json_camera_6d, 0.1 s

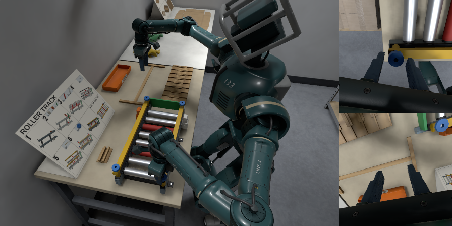R -132 -248 1130, 1 71 70, -27 68 -68, 46. L -24 227 780, 0 71 70, 44 -63 64, 42. Base. Camera 843, 0 -71 -70
{"right": {"position": [-0.132, -0.248, 1.130], "rotation": [0.962, 0.188, -0.199, -0.273, 0.676, -0.684], "gripper": 0.046}, "left": {"position": [-0.024, 0.227, 0.780], "rotation": [-0.900, -0.303, 0.313, 0.436, -0.631, 0.642], "gripper": 0.042}, "base": [0.000, 0.000, 0.000]}

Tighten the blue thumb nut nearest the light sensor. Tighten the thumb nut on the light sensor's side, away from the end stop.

{"right": {"position": [-0.142, -0.221, 1.106], "rotation": [0.993, 0.077, -0.087, -0.116, 0.698, -0.706], "gripper": 0.044}, "left": {"position": [-0.046, 0.211, 0.766], "rotation": [-0.975, -0.154, 0.160, 0.222, -0.683, 0.696], "gripper": 0.042}, "base": [0.000, 0.000, 0.000]}
